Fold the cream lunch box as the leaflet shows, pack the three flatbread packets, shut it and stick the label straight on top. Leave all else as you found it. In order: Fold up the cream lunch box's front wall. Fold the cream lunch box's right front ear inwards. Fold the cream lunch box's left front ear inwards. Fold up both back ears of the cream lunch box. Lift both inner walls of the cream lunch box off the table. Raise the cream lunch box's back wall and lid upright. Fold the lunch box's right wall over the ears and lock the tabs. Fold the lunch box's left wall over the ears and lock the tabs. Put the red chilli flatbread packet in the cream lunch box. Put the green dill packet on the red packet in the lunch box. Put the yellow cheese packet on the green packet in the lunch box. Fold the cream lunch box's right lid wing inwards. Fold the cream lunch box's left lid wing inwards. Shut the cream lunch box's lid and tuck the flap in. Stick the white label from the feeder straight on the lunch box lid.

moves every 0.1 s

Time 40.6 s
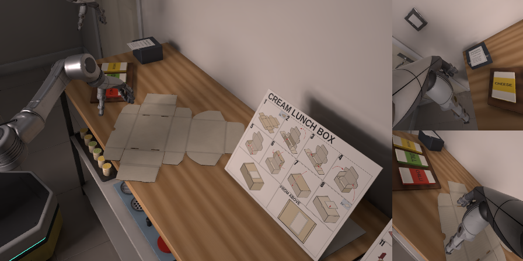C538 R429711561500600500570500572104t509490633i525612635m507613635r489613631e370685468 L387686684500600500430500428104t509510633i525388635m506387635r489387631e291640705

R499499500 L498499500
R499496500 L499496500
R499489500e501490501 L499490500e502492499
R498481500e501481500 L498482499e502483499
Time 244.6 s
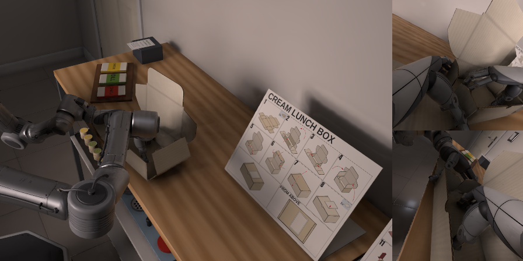C538 R459730516501600501480499598098t509495633i525608636m507609634r489610632e446677406 L445726536561542433426500432104t507530621i525366620m507368621r489371621e326755575

L500501500
R499509497
R499507497 Lt499496502i499504503r500501501
R499505498 Lt499497501i499504502
R499504498 Lt499497501
R499502498 Lt500496502m500501501
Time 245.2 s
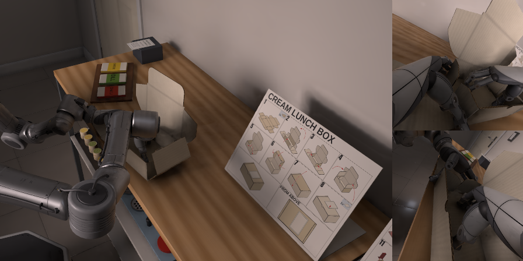C538 R459730515501600501480499598098t510495634i525608636m507610634r489610632e446676406 L445726536562542434426500432104t507530621i525366620m507368621r489371622e326755575

R499500498 Lt500496503i499504502
R499499499
R499498499
Rt500498500i500501500 Lt500497502
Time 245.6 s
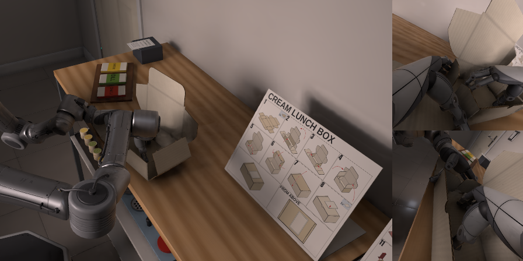C538 R459729515500600500480500598098t509495633i525608636m506610635r489610632e446676406 L445726536561542434426500432104t507529622i525367620m507369622r489372622e325755575

Lt500497502
Lt499498501
Lt499497501i501502501r500501500
Lt499497502i501502502
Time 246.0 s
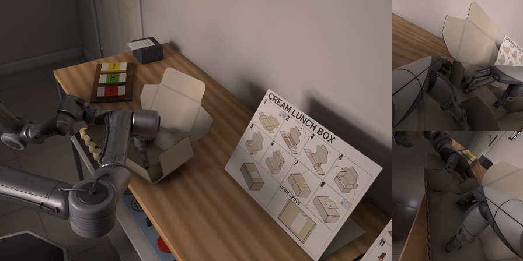C538 R459729515500600500480500598100t509493633i525609636m507608635r489610632e446676406 L445726536562542434427500432104t507526624i524370622m507369622r489372622e325755574

Rm500501500 Lt499496502i501503501m500501500
R499499500 Lt499496502i501503502m500502501
R498499500 Lt499494503i501505503m500504503r500502502
L499499500t499492504i500506504m500505504r500501501
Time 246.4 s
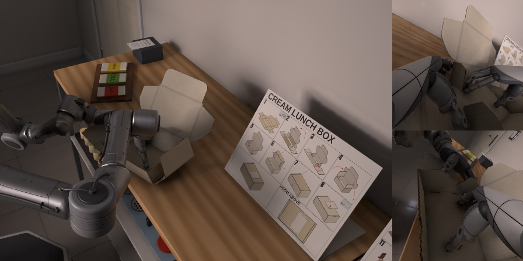C538 R458729515500600500480500598101t509493633i525609636m507609635r489610632e446676406 L445726536562542434427500432104t507521628i524373624m507371623r489373623e325755574

Lt499491504r500503502
Lt498493502i500504502m500503501
Rr500500499 L499499499t498494501i500504501
Lt498495501i500504502
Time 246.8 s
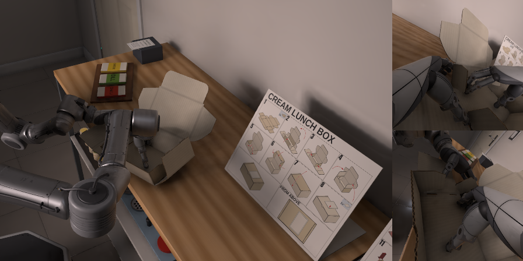C538 R458729515500600500480500598101t509493633i525609636m507609635r489609632e446676406 L445726536562542434427500432104t509512632i524378627m507375626r489376624e325755574

R499499500 L499499500t498495501i500504502m500501501r500501501
Rr499502500 Lt497494501i500504502m500502501
Lt498491500i500508504m500507504r500502501
Lt498515493i501493498m500498501r500498498
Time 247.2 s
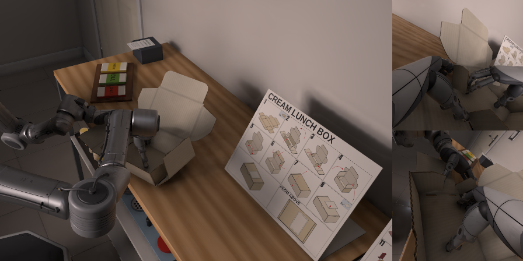C538 R458729515500600500480500598101t509493633i525609636m507609635r489608631e446675406 L445726536562542434427500432104t510505633i524382629m507378627r489377625e325755574

Li501491497
Rr499503499 L499499499i502489496
Li501497499
R499499500r500501500 L499499500
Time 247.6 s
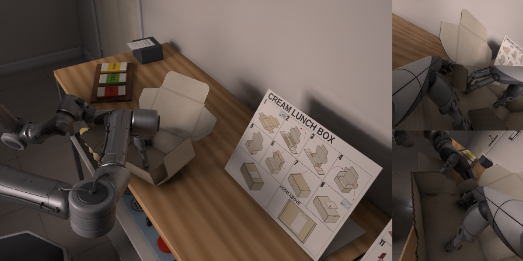C538 R458729515500600500480500598101t509493633i525609636m507609635r488611631e446675406 L445726536562542434427500432104t507522627i525372626m507374627r489374623e325755574

hold
Li500502501
R499500500
Li500502501
Rr500499500 Li501502501
hold
Li501502501
hold
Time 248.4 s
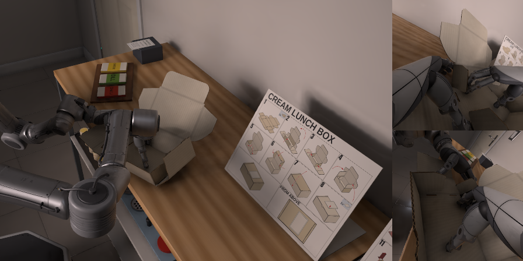C538 R458729515500600500480500598101t509493633i525609636m507609635r489609631e446676406 L445726536562542434427500432104t507522627i525374627m507374627r489374623e325755574

R499499499500499500500 L497498500t500502500i500501500r500499500
R501499491500494500500 L492497504500499500500i500501500
R502499483500488500500r500501500 L486495508500497500500
R501499480500486500500 L487494505501493501500
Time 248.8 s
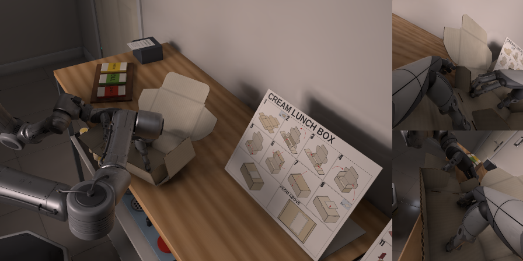C538 R459729510500600500469500595101t509493633i525609636m507609635r489610631e446675404 L441725538564543436429500430104t507524626i525375627m507374627r489373623e323756574

R501500482500487500500 L491493500501489502500t500502499i500497498m500498498r500498498
R501504488500492500500 L494492498501488502500t499505498i500495496m500496496r500496497
R500507496 L495489498502490503500m500496497
R499506499 L495486501502498504500
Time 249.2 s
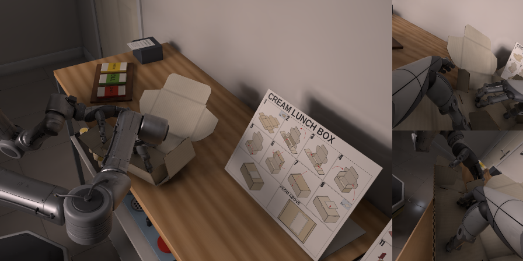C538 R460730507501600502460498592101t509492633i525609636m506610634r489610631e445676401 L439721538571546447440499420104t507528625i525371623m507371624r489370620e326758565

R499505501m500498501 L495483504502506505500t500502499i500498499m500498499r500498499
R499505505498503500500 L495481507503512506500t500504495i500495496m500495496r500495496e521482541
R499505509498507500500 L496480508504515507500i500495496m500495496r500495495
R499505511498510500500t500502501 L497480508504515507500
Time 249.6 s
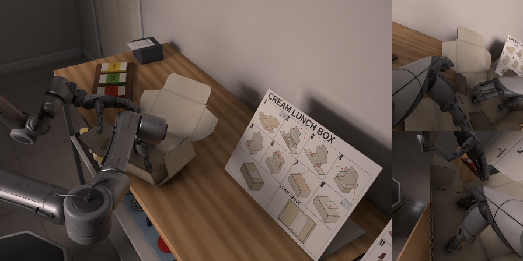C538 R459730509500600502466498594100t509492633i525609636m508607635r489610631e445676402 L437714540556554438427497431104t507529623i525366620m507366620r489365616e334752578

R500505511498510500500m498502502 L499481508505515507500
R500505511498510500500 L500481507506515507500t500502497
R500505511498510500500t500503501m497504502 L501482506505514507500
Rm497505501 L500488504503508505500t500501499
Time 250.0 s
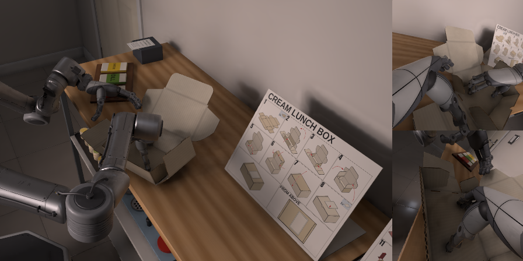C538 R460730513500600502478498598098t509493634i525609636m508605635r489610631e445677403 L436707542538563432416493447104t506532619i525365619m507365620r489364615e343740593

R500506503m497506501 L500495502502503502500
Rt500502500m497507501
Rm497508501
hold
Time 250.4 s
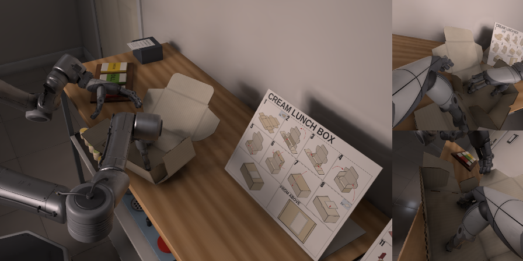C538 R460730513500600503478498598099t509493634i525609636m507607636r489610631e445677404 L436707542536564433415493448104t506533619i525365619m507365620r489364615e345738595

R499506501497501500500m497508500
Rt500501500m498507500 L500500501
hold
Rm498507500 L500500501
hold
Rm498508500
Rm499507500
